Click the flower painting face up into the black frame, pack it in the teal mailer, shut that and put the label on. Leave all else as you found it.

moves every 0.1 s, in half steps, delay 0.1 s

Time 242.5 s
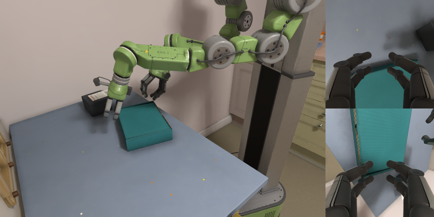C530 R472606471451584478422446468027t519479647i518522646m482522647r482478646e566569526 L440604429459591506492490599035t519526647i518474647m482474647r482526647e540550432

R416490573490490523500t500512496i500486495m500485494r500515495 L582488428494504505500
R418496577488488524500t500502499i500498499m500497499r500502499 L583490425494504505500
R421500577488488524500t500497501i500503502m500504502r500497502 L583490425494504505500
R424506580489488526500i500506503 L582490428494504505500
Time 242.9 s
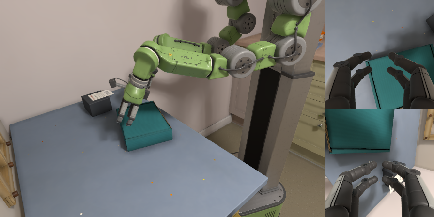C530 R454604485442574467434433467012t519486645i518514644m482513644r482486644e564572529 L456601414455589503495494600036t519526647i518474647m482474647r482526647e557558428

R425512582489488526500 L582492428494506505500
R429518584487488527500 L582492428494506505500
R431522584487488527500 L580492429496504505500
R443520573489490522500 L569492442495502503500
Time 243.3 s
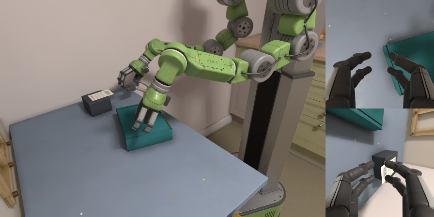C530 R438607502433559455450419468021t519481646i518519647m482519647r482481647e558575531 L473599399451587502499498600036t519526647i518474647m482474647r482526647e572562427

R459514555493494517500 L549494456496502502500
R477508530496498509500 L528496476
R494502510
hold
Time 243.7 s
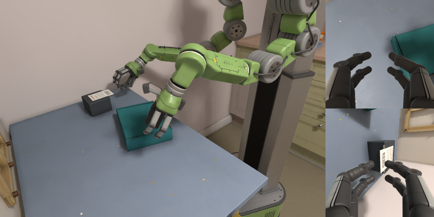C530 R430609511430550449459414471021t519481646i518519647m482519647r482481647e551578535 L481598392450587501501500600036t519526647i518474647m482474647r482526647e579563426

R504498498501500502500
R502498499 L502500499498500501500
hold
hold
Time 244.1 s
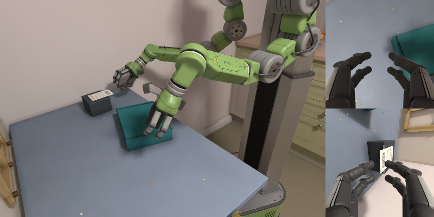C530 R430609511430550449460413471021t519481646i518519647m482519647r482481647e551578535 L481599392450587500501500600036t519526647i518474647m482474647r482526647e579563426

R489512492
R477526483500498500500
R473528478
R474520480
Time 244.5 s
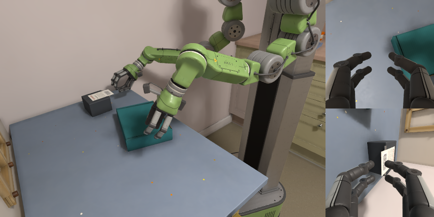C530 R427613508430550449460413470021t519481646i518519647m482519647r482481647e548578534 L481599392450586500501500600036t519526647i518474647m482474647r482526647e579563427

R477510483
R480504483
R481500485
R481500485
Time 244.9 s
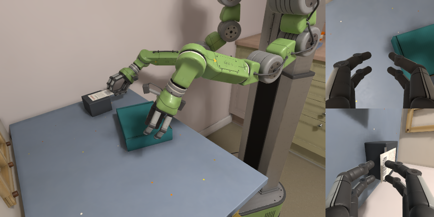C530 R422615505430550449460413470021t519481646i518519647m482519647r482481647e543577534 L481599392450586500501500600036t519526647i518474647m482474647r482526647e579563427

R488496490
hold
hold
R503498501t500502500i500497500m500497500r500504500
Rt500504500i500495500m500495500r500506500
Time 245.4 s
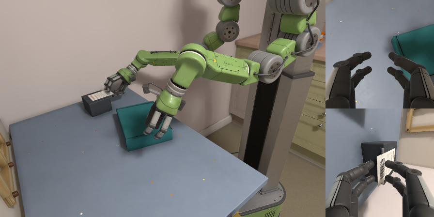C530 R419615503430550449460413470021t519481646i518519647m482519647r482481647e540577533 L481599392450587500501500600036t519526647i518474647m482474647r482526647e579563427

Rt500504500m500495500
Rt500504500i500495500m500495500r500506499
Rt500504500i500495500m500495500r500506500
Rt500504500i500495500m500495500r500505500
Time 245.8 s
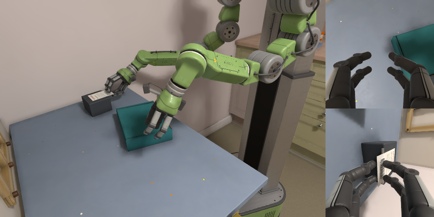C530 R419615503430550449460413470013t519485646i518514647m482515647r482486647e540577533 L481599392450586500501500600036t519526647i518474647m482474647r482526647e579563427

Rt500504500i500495500m500495500r500505500
Rt500504500i500495500m500495500r500505500
Rt500504500i500495500m500495500
Rt500504500i500499499m500500499r500501499
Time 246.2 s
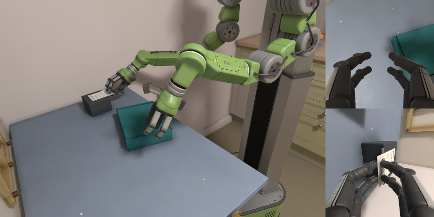C530 R419615503430550449460413470002t519491646i518509647m482509647r482492647e540577533 L481599392450587500501500600036t519526647i518474647m482474647r482526647e579563427

Rt500502499i500495498m500495498r500506497
Rt500505497i500490495m500490495r500511495
Rt500507496i500484493m500485493r500514493
Rt500508496r500514493
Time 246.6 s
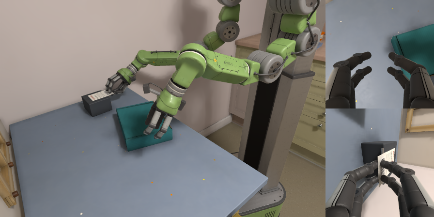C530 R419615503430550449460413470000t519492646i518508647m482508647r482493647e540577533 L481599392450587500501500600036t519526647i518474647m482474647r482526647e579563427

L503498501
Rt500507497
Ri500486494
hold
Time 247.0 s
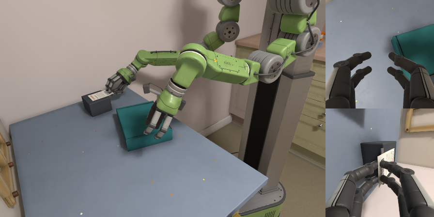C530 R419615503430550449460413470000t519493646i518507647m482507646r482494646e540577533 L481598392450586500501500600036t519526647i518474647m482474647r482526647e579563427

hold
R500478500
R498454496
R495436496
R495430496
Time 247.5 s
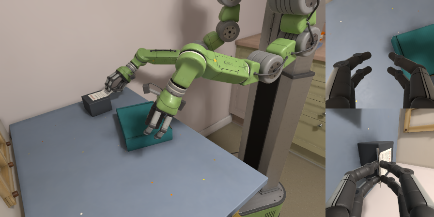C530 R419612503430550449460413470000t519494645i518506646m482507646r482495646e540576533 L481599392450587500501500600036t519526647i518474647m482474647r482526647e579563427

R496430493
R502438487
R510448477
R521460462
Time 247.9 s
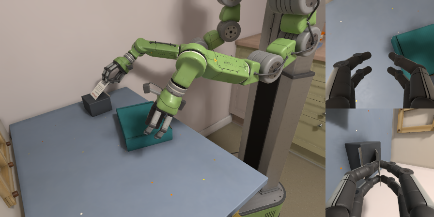C530 R418597501430550449460413470000t519494646i518505646m482507646r482495646e539572533 L481598392450586500501500600036t519526647i518474647m482474647r482526647e579563427

R537476442i500488494r500512495
R555492424
R564500415
R569502412498502501500
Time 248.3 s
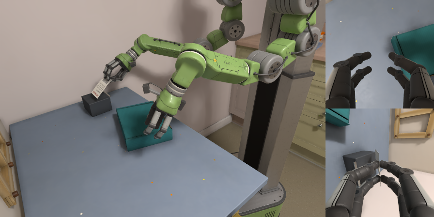C530 R424592492430550449460414470000t519493646i518505646m482507646r482495646e545572529 L481599392450587500501500600036t519526647i518474647m482474647r482526647e579563427

R573504415498504501500
R576506417498508501500
R579506423499512503500
R583508425497514504500
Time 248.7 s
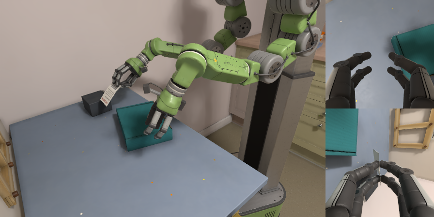C530 R438593474429550451459413471000t519493646i518505646m482507646r482495646e557575527 L482599392450587500501500600036t519526647i518474647m482474647r482526647e579563427

R587510430497516504500
R591510432497518504500
R591510432497520504500
R587508437496520505500
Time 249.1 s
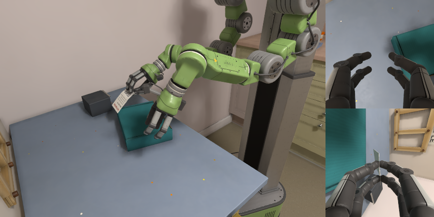C530 R458595458422547460458412478000t519493646i518505646m482507646r482495646e569576528 L482599392450587500501500600036t519526647i518474647m482474647r482526647e579563427

R572506449497518504500
R552504462497514504500
R530502480499508503500
hold
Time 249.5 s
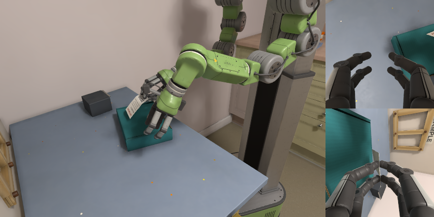C530 R472596448416545468458411484000t519493646i518505646m482507646r482495646e571578528 L482599392450587500501500600036t519526647i518474647m482474647r482526647e579563427

hold
hold
hold
Rt500507496r500511495
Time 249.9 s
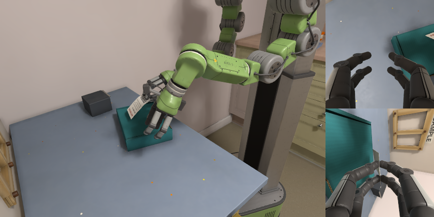C530 R474597446415544470459410485000t519493646i518505646m482507646r482495646e571578528 L481599392450587500501500600036t519526647i518474647m482474647r482526647e579563427

R501498502
hold
hold
R502514504499500498500 L489502522500500491500t500495500i500505500m500506500r500495500
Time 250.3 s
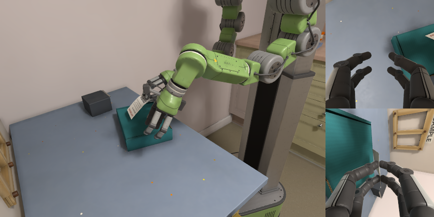C530 R474597446415544470459410485000t519493645i518505646m482507646r482495646e571578528 L481599392450586500501500600036t519526647i518474647m482474647r482526647e579563427

R504530503 L474506545501500479500i500510500
R504538503500500496500 L456508568500500470500t500495500i500505500m500506500r500495500
R504536503503500494500 L450510581499500464500t500495500i500505500m500506500r500495500
R505534504503500489500 L446512587498502462500t500495500i500503500r500495500
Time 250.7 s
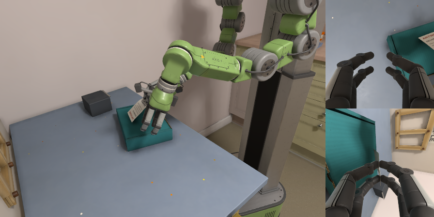C530 R475602446416545470457411485000t519493645i518505646m482507646r482495646e571579528 L477600399461592501500500600024t519521647i518481647m482479647r482521647e571560426

R506530503504500487500 L447510589499502464500t500492497i500513496m500512495r500488496e396454516
R506526503504500487500 L449512588499500464500t500498500i500502500m500502500r500498500e391450521
R505522502504500487500 L451510587499500467500e392446527
R503518501504500487500 L458512580499500476500m500496502r500503502
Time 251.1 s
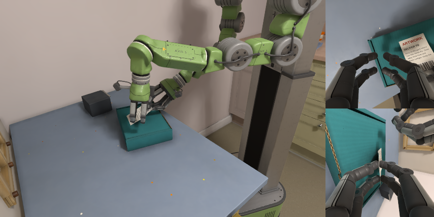C530 R475608447420552471451415483000t519493645i518505646m482507646r482495646e570578527 L467603415484599500501500600010t519514645i518488645m482488645r482513645e550550429

R500514500505500488500e494494492 L466514574500500487500e438476528
R500508500503500492500e494494492 L475518569502500495500e460498528
Re495494496 L481522567e474506527
L487530549
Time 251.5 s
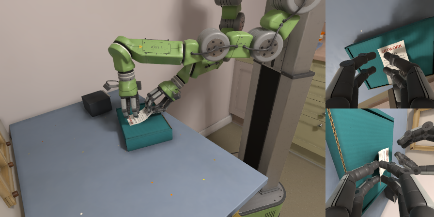C530 R475612447425560473443420480000t519493645i518505646m482507646r482495646e569577525 L458607433501600500501500600015t519516647i518485646m482484647r482516647e535544435

L493536531
L498536513
L499532503
L502528499
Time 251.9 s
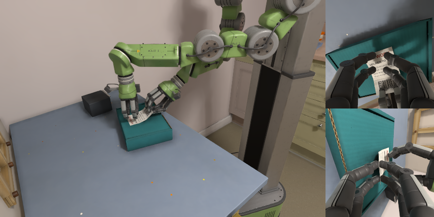C530 R475612447425560473443420480000t519493645i518505646m482507646r482495646e569576525 L456615440501600500501500600015t519516647i518485646m482484647r482516647e533546438

L504524498
L506520499
L506520499t500501500r500503501
hold
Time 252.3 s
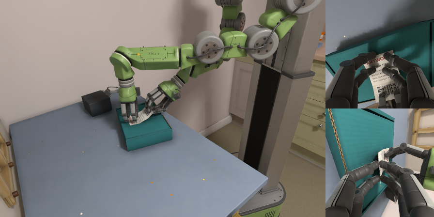C530 R475612447425560473443420480000t519493645i518505646m482506646r482495646e569576525 L455617440499600501501499600014t518515646i518485646m482484647r482514645e532547438

Lt500502501r500504502
Rt500506498i500491496m500491496r500509497
Rt500502499i500497499m500497499r500503499 Lt500502501
Rt500499500i500501500m500501500r500499500 Li500499501m500499501r500505503
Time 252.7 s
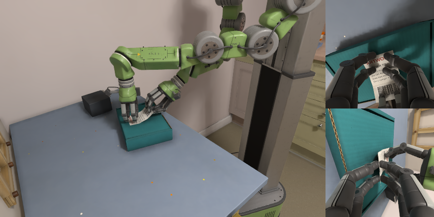C530 R475612447425560473443420480000t519493645i518505646m482507646r482495646e569576525 L455617440499600501501499600014t518515646i518485646m482484646r482514645e532547438

Rt500499500i500501500m500501500
Rt500498500i500502500m500502500r500498500 Lt500503502i500498501
Rt500498500i500503500m500503500r500498500 Lr500506503
Rt500494500i500508500m500506500r500493499
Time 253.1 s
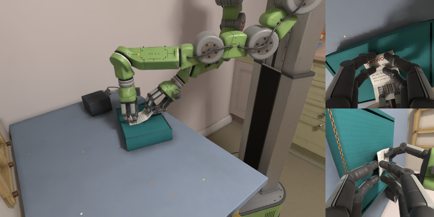C530 R475612447425560473443420480000t519491646i518507646m482508646r482492647e568576525 L455617440499600501501499600014t518515646i518485646m482485646r482514646e532547438

Rt500487500i500513500m500512500r500485499
Rt500485500r500485498 Lr500507503
Rt500487500r500488498
Li500497500m500498500r500508503
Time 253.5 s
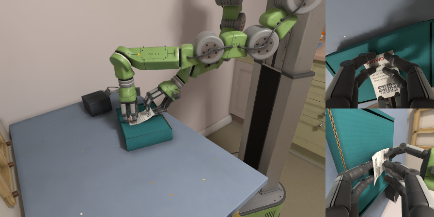C530 R475612447425560473443420480023t518479646i518517646m482518646r482479647e568576525 L455617440499600501501499600014t518515646i518485647m482485646r482514646e532547438

Rt500498499i500497499m500497499r500500498 Lt500504502m500498501
Rt500513497i500482494m500482494r500518495 Lr500508503
Rt500526491i500467484m500467484r500535486 Li500498501m500498501
Rt500533485i500461474m500461474r500543476 Lt501504502i500500501m500497501r500509503
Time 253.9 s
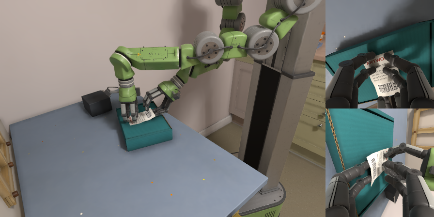C530 R475612447425560473443420480029t518473646i518518646m482518646r482475646e568576525 L455617440499600501501499600016t518515646i518483646m482485646r482515646e533547438

Rt500518492i500479487m500479487r500526486 Li500502500
Rt500507497i500491496m500490495r500516493 Lt501503501
Rt500500501i500499500m500498500r500506498 Lm500499500r500509503
Rt500495502i500504503m500503502r500499501 Lt500502500
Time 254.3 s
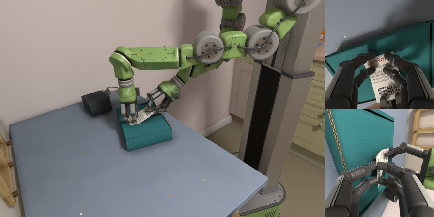C530 R475612447425560473443420480000t518490642i518501639m482502639r482491642e569576525 L455617440499600501501499600017t519517647i518483647m482483647r482516646e532547438

Ri500504502m500503502r500498501
Rt500500499i500501500m500500499r500500499 Li500501500
Rt500503499i500498499 Li500501500
Rt500502499i500499499m500499499r500501499
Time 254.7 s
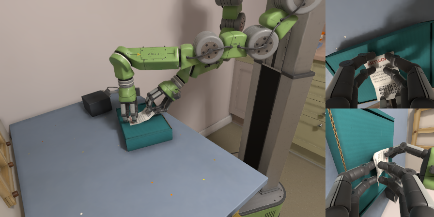C530 R475612447425560473443420480002t518486644i518504641m482504641r482488644e569576525 L455617440499600501501499600017t519517647i518484646m482484646r482516646e532547438

Rt500500499i500500499m500501500r500499500 Lt500501500
Rt500498500i500502500m500502500r500498500
Rt500493501i500509502m500509502r500493501
Rt500486502i500519504m500518504r500486502 Lt500500501i500501500
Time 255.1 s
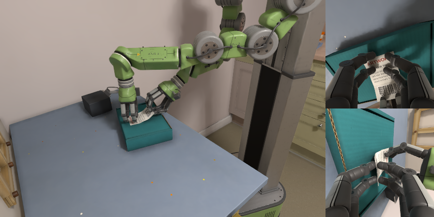C530 R475612447425560473443420480001t518486643i518503640m482504640r482488643e569576525 L455617440499600501501499600017t519517647i518484646m482484646r482516646e532547438

Rt500483503i500519505m500519505r500484503 Lt500497499i500504499m500504499r500498500
Rt500484502i500516504m500515504r500485502 Lt500493498i500510497m500510497r500491497
Rt500489502i500509503m500509503r500488502 Lt500490496i500514494m500515494r500485494
Rt500493501i500505502 Li500510496m500511496r500488496
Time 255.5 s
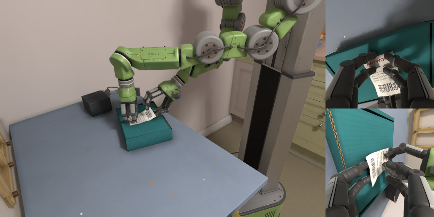C530 R475612447425560473443420480038t518468646i518522645m482523645r482471646e569576525 L455617440499600501501499600012t519515646i518487645m482487645r482514646e532547438

Rt500499500i500499500m500499500r500501500 Lt500504502i500492503m500492503r500507503
Rt500502500i500498500r500505499 Lt500508505
Rt500503500 Lt500509505m500491503r500509503
R502500499m500499500 Lt500508504i500493503m500492503r500508503
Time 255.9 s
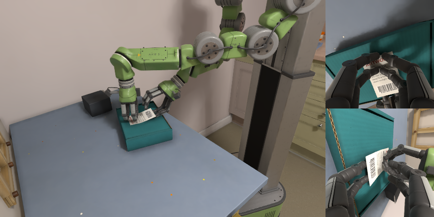C530 R475612447425560473443420480043t518466646i518525646m482525646r482469647e569576525 L455618440499600501501499600005t519512644i518490644m482490644r482509645e533547438

Rr500502500 Lt500508503i500494502m500493502r500508502
Rt500501500i500499500m500499500 Lt499508503i500493502m500493502
Rt500501500r500502500 Lt499509503m500493502r500507502
Rt500501500i500499500m500499500 Li500493502m500493502r500507502
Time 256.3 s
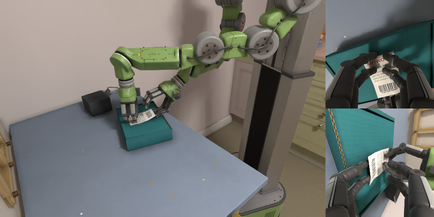C530 R476612447425560473443420480040t518468647i518524646m482524646r482472646e569576525 L455617440499600501501499600010t518513646i518487646m482486646r482514646e533547438

R499500498t500504500i500504500m500504500r500499500 Lt500509503i500493502
Rt500503500r500499500 Lt500509503m500493502r500506502
Lt500509504m500494503
Lt500509504i500494503m500494503
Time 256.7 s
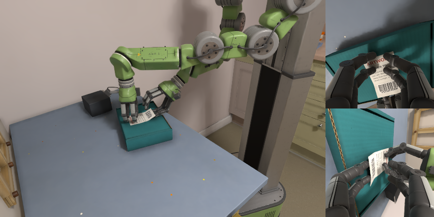C530 R475612447425560473443420480038t518471647i518525646m482525646r482472646e569576525 L455617440499600501501499600014t518515646i518485646m482484646r482516646e533547438

Lt500510503r500505502
R505498502t500497500i500504500m500504500r500496500 Li500495502
R516494505r500495500 Lr500503502
R527490508t500495500i500506500m500505500r500493500 Lt501508502
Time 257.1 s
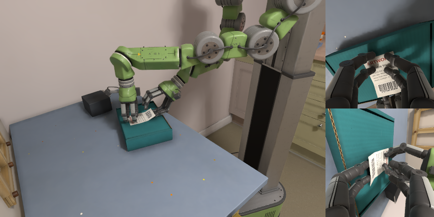C530 R476612447425560473443420480041t518471647i518528646m482529646r482471647e569576525 L455617440499600500501500600018t518517647i518483647m482484647r482518647e533547438

R536488513t500495500i500505500m500505500r500492499 Lr500502501
R537484515r500496499 Lt501505502i500496502r500501501
R533482512r500499500 Lt500504502r500501501
R525484509r500501500 Lt500503501i500497501r500500501
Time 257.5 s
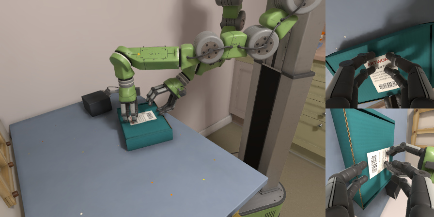C530 R482610449425560473443420480053t518465647i518534646m482534646r482464647e572576529 L455617440499600501501499600021t519520648i518483647m482483647r482518647e532547438

R513494504 Lt500502501m500496501
Li500498501r500499500
Lt500501501m500497501
R499500498
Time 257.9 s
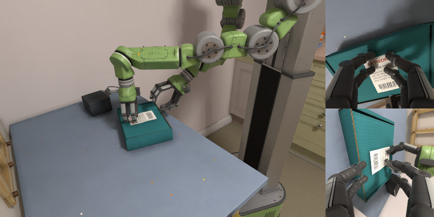C530 R485608450425560473443420480054t518465647i518535646m482535646r482464647e574575532 L455617440499600501501499600021t519519648i518482647m482482647r482517648e532547438

Lt500501500i500499500m500498501r500499499
Lt501500500
Lt500499500i500500501
R501500497 Li500500501m500498501
Lt500498500i500501500m500499501
hold
Lt500497499
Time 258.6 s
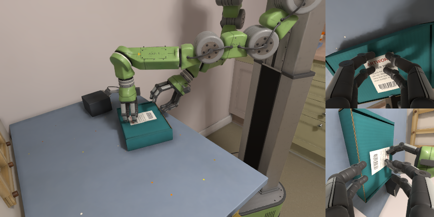C530 R485608450425560473443420480054t518465647i518535646m482535646r482464647e573575531 L455617440498600501501499600020t519519647i518482647m482483647r482516647e533547438

R501498502 L508518498t500500499i500498500m500496500r500503500
R511486508 L508500498
R519476519t500502500i500498500m500498500r500503500 L511482499r500502500
R509474543m500499500r500502500 L522472504499502498500m500496501
R489480569m500498500r500502500 L538472512m500501500
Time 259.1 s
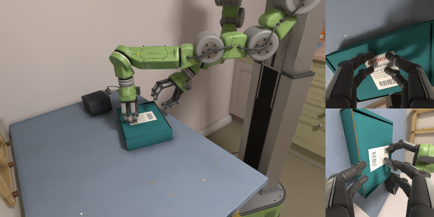C530 R487605453425561473443420480052t518466647i518534646m482534646r482466647e575575534 L456615440500600500501500600022t519519647i518481647m482479647r482519647e533547438

R470486586t500501500i500498500r500502500 L557484518
R460492593i500499500r500501500 L563492521i500501500e555528505
R454494594 L559504519
R453494592i500501500 L549512515
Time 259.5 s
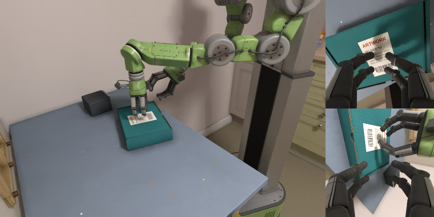C530 R480602470425561473443420480050t518467647i518532646m482533646r482467647e581573540 L467612444499600500502500600022t519519647i518481647m482480647r482519647e543550439

R461496577 L527522508
R472496558 L511530503
R484498531 L502532499
L502526499
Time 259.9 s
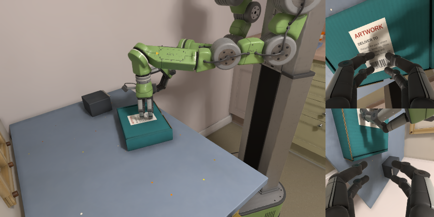C530 R472601485425561473443420480050t518467647i518533646m482533646r482467647e586572539 L472617446500600500502500600021t519519647i518482647m482480647r482519647e549554440

Re500518500 L504520500i500498501
R502500499 Li500498501
hold
Li500497501
